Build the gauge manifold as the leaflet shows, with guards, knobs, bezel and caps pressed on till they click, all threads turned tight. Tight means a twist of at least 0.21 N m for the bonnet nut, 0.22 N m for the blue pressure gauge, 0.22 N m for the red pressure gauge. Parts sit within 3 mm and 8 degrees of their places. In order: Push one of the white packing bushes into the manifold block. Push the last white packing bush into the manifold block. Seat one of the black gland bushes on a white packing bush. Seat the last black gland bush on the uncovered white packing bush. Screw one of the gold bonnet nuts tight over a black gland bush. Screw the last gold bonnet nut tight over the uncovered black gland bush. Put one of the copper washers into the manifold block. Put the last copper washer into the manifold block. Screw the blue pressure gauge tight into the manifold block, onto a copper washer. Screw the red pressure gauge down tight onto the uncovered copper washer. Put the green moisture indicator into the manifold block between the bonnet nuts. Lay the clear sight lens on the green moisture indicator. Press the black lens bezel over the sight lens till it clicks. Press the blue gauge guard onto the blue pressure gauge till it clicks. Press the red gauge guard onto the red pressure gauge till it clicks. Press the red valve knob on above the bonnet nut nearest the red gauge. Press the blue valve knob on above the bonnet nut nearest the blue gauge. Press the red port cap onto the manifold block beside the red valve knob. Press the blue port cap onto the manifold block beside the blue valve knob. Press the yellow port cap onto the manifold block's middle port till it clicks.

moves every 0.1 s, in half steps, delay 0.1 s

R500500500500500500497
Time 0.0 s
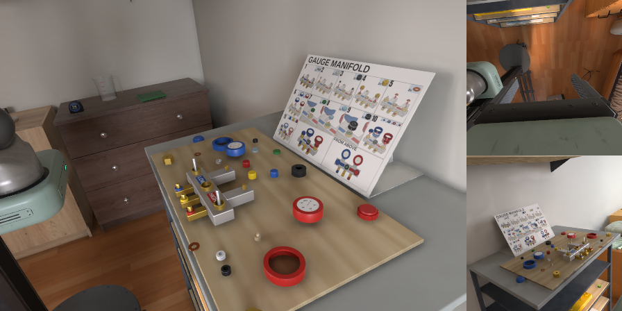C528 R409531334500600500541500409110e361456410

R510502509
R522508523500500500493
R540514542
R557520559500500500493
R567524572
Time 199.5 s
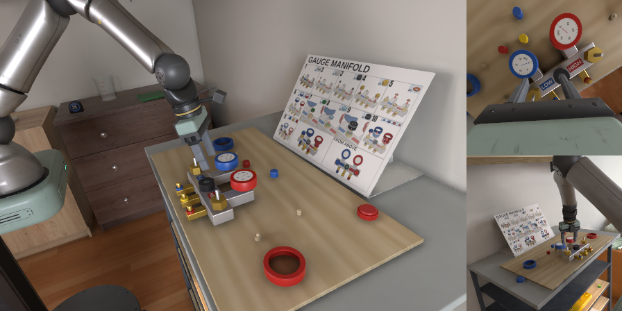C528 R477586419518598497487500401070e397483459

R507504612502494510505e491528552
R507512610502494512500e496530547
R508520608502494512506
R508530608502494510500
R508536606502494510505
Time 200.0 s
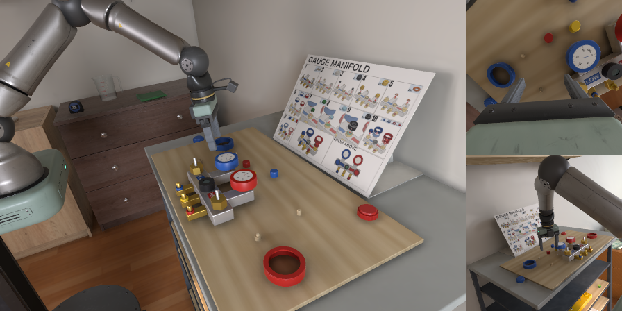C528 R480590454507600499493500400081e396492472

R507538602502494510500
R508536592501494508500e510548533
R506530570501496506500
R504524546501498504500
R501512520
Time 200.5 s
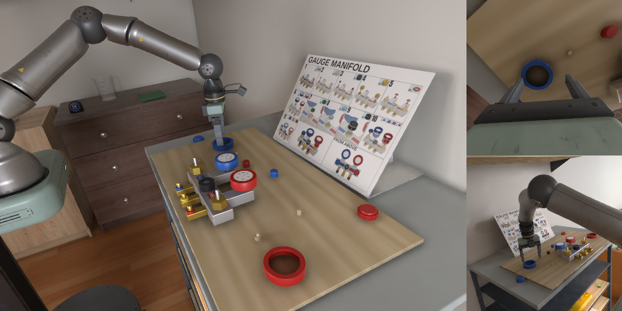C528 R481599475500600500497500400086e399504480

hold
R500500500
hold
hold
hold
R500512500
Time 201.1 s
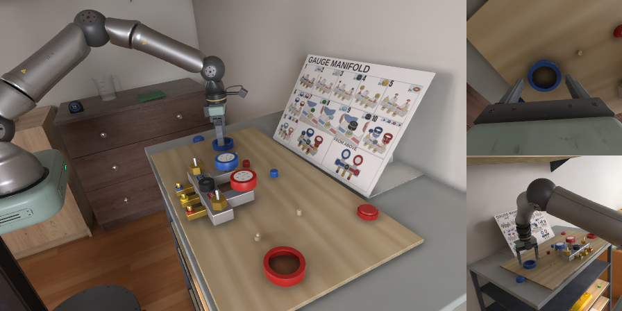C528 R481600476500600500498500400086e399504480

R500524500
R500528500
R500524498
R500514498
R500504500500500500477
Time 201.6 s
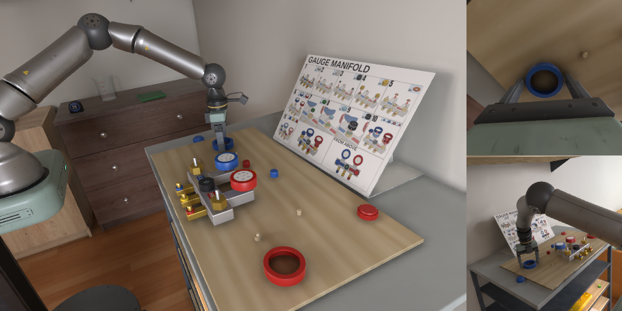C528 R481606476500600500498500400086e400507480

hold
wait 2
R502498498
R502486487
R503470471
R506458442
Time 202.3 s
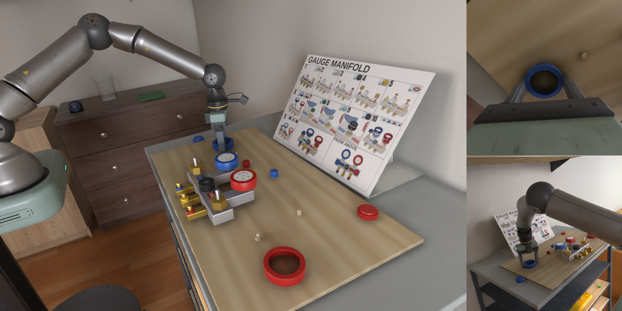C528 R482603474500600500498500400072e400504479

R510452417e507470468
R510450405e510470464
R510448403e511468458
R509456397e515472455
R510466395e521480454
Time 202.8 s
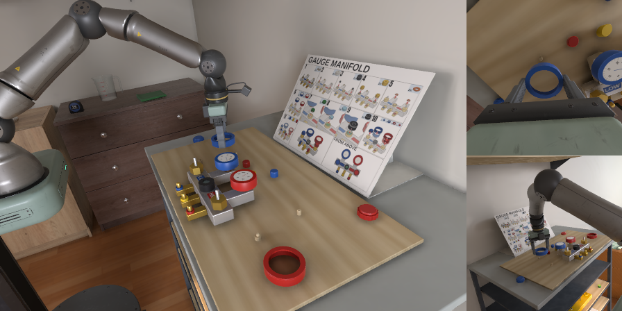C528 R484589447500600500498500400072e403496468

R513482396e524490453
R512494403e527498457
R507500424
R503502449
R502504475
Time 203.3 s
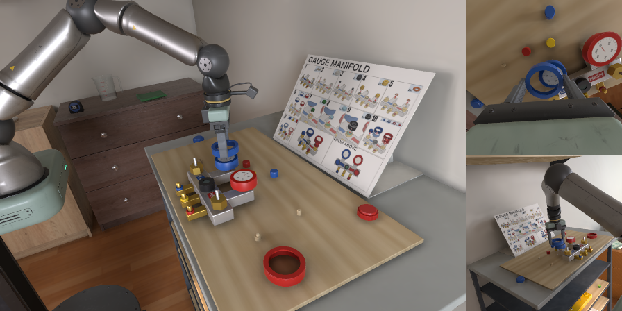C528 R487587425500600500498500400072e410494457

hold
R500500500
hold
hold
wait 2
R500504500
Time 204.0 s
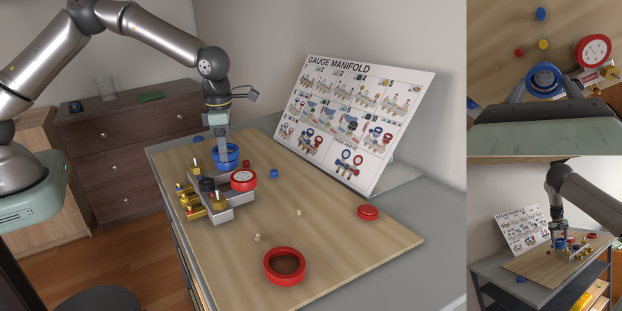C528 R487587423500600500498500400072e410494456

R500510500
R500514500
R500516500
hold
hold
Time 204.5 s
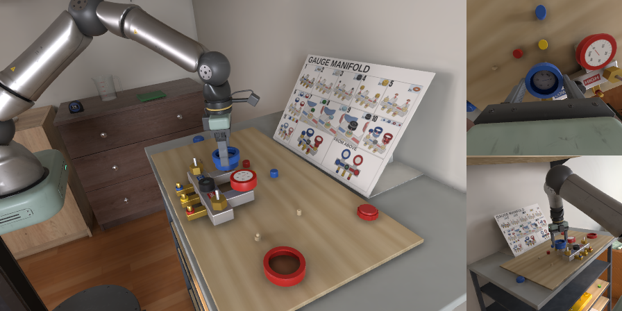C528 R487590423500600500498500400072e411496457

R500500500
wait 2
R500508500
R500516500
R500522500
R500522500
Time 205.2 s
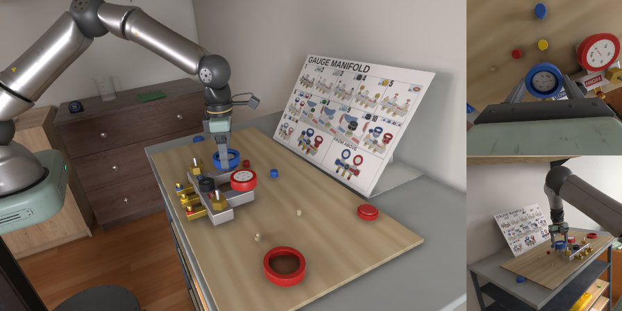C528 R487592423500600500498500400072e412497456

R500524500
R500530500
R500530500
hold
hold
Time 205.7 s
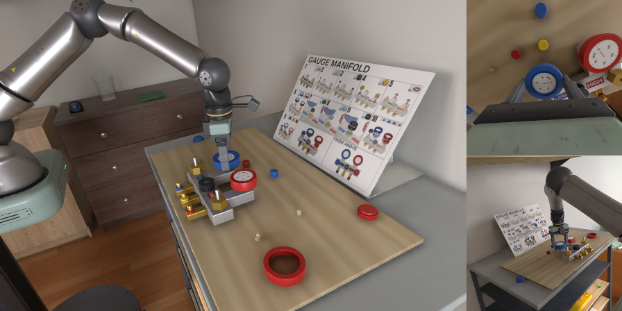C528 R487593423501600500498500400072e412497456

hold
R500512498
R500502498500502502516
R500498498
hold
hold
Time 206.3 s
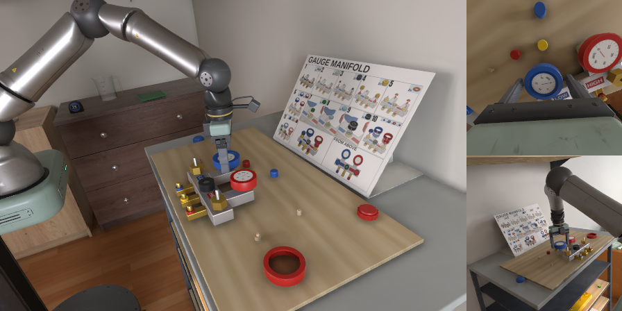C528 R487593423500600500497500400088e412497456

R500496500
R500476500e493494507
R501456496e488486502
R510444474500500498500
R520444442
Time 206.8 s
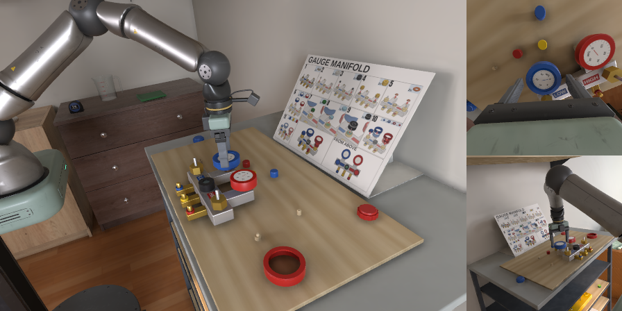C528 R487586422500600500497500400088e410494455

R530464414499500496500
R535490397
R538500388499498496500e544526436
R539502386499498494500e543530432
R538502388501500494500e538532427
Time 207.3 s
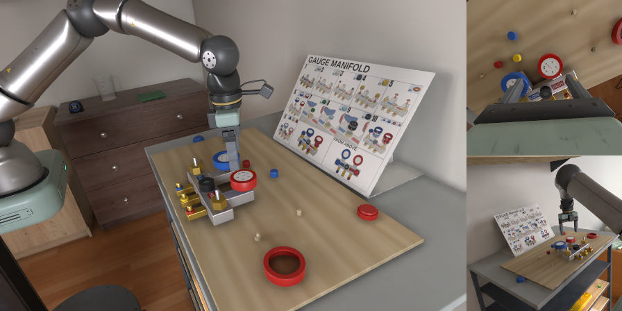C528 R498580392504600500498500400088e420498438

R538504388501502494500e537536421
R538510388499500494500e535542417
R536520390499500494500e532550411
R536534392499500494500e529560408
R535544397499500494500e525568407
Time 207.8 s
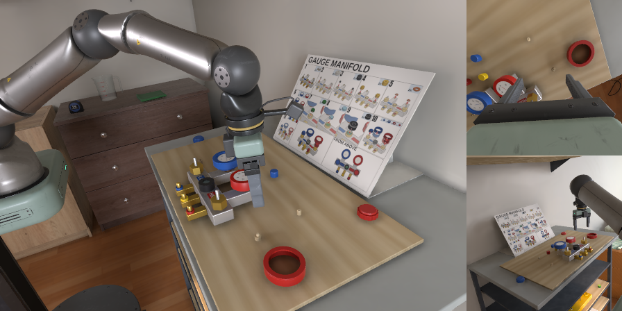C528 R508584361509600500498500400088e430511413

R533552405e516574406
R528556416501500496500e509580411
R519552446501500496500
R508546478
R504526497
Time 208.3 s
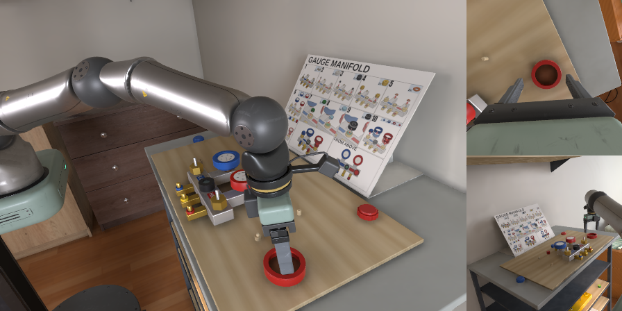C528 R514597343511599500498501400088e433529394

hold
hold
hold
hold
R500512500
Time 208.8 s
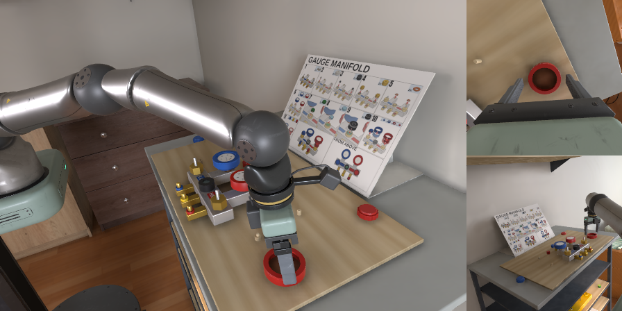C528 R514600343512599500498500400088e433530394

R500524500
R500530500
R500526500
R500516500
R500504500500500500475
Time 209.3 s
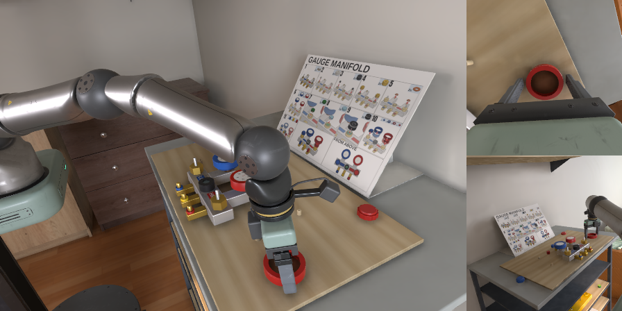C528 R514606343512599500498500400088e433532394

hold
hold
hold
R500498502
R496484513
R491468530
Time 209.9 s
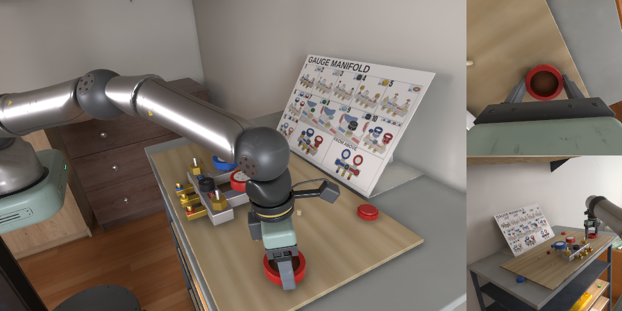C528 R513603345512599500498500400072e433531396

R484456560
R478452583
R472450600e483424600
R469454605
R469458607
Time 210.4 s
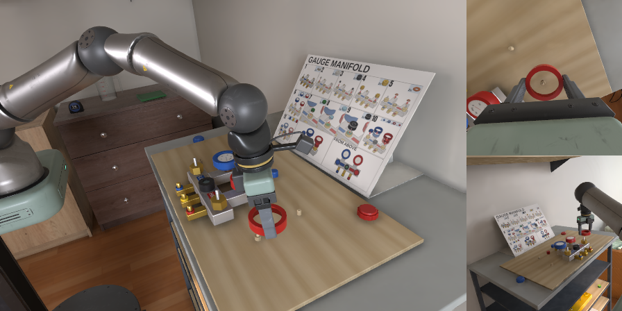C528 R507592367512599500498500400072e429510419

R469462605
R471478604e463456581
R472494600
R479502579
R484502551500500500500
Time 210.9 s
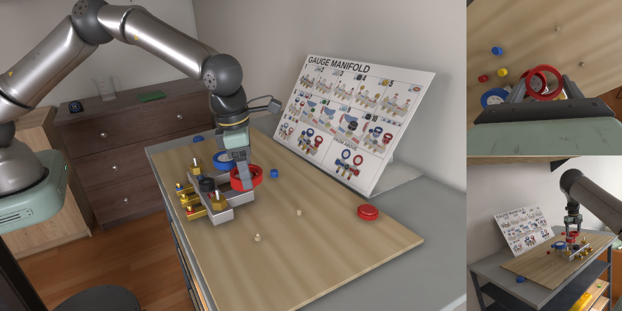C528 R499587396512599500498500400072e420498439

R492502526
hold
R502500500
hold
R500500500
hold
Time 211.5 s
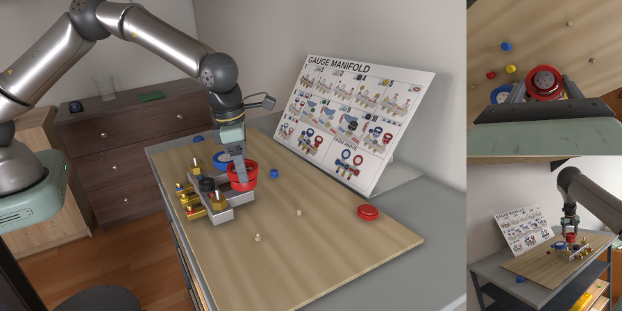C528 R499587398512599500498500400072e419497441

hold
R500504500
R500510500
R500516500
R500516500
hold
